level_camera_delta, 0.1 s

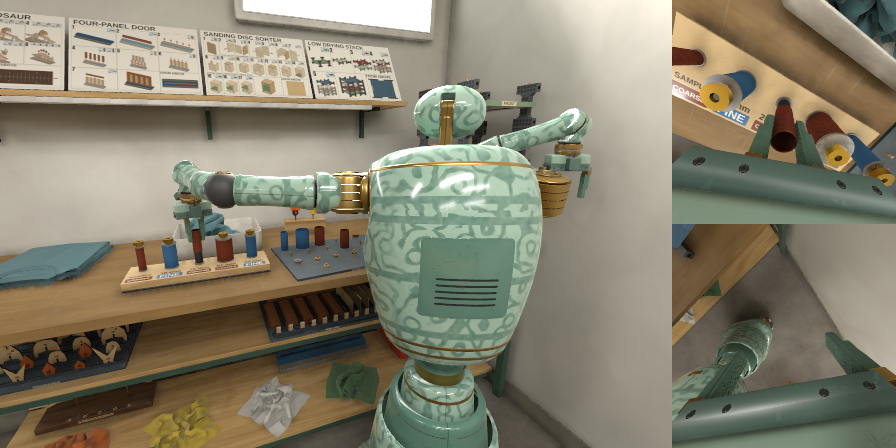R 704 178 1006, 0 100 0, 100 0 -7, 110. L -471 319 1037, 0 100 0, 79 0 61, 28. Base. Camera 445, 0 26 97, 100 1 0

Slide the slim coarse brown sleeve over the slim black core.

R500500500 L500517499500500500495 B500500500
